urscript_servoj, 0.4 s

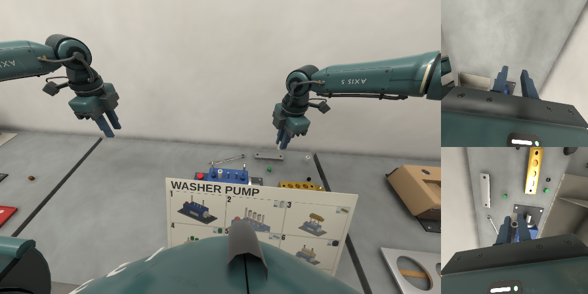R joints 108 24 -123 80 -69 70 -64, 533 -148 205, 0 -1 -100, -93 -36 1, 14. L joints 120 62 -122 94 -77 84 -62, 468 372 269, 0 1 -100, 100 0 0, 28. Torso joints 479. Base. Head 6 45. Camera 110 9 589, 70 8 -71, 11 -99 0
servoj([1.8843, 0.4269, -2.1415, 1.4048, -1.1959, 1.2158, -1.1151]) # right
rq_move(223) # right
servoj([2.0889, 1.0769, -2.1280, 1.6447, -1.3447, 1.4698, -1.0817]) # left
rq_move(190) # left
set_torso([0.479])
set_base([0.000, 0.000, 0.0000])
set_head([0.1085, 0.7841])

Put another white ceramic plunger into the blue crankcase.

servoj([1.9579, 0.2584, -2.0762, 1.5253, -1.1499, 1.2173, -0.7253]) # right
rq_move(234) # right
servoj([2.0884, 1.0766, -2.1282, 1.6448, -1.3450, 1.4689, -1.0815]) # left
